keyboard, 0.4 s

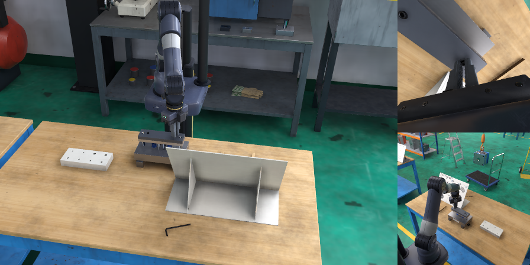R -78 1004 1475, 0 100 1, 65 -1 76, 8. Base. Camera 1969, 1 56 83, 100 -2 0

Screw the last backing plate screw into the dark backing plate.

> z15
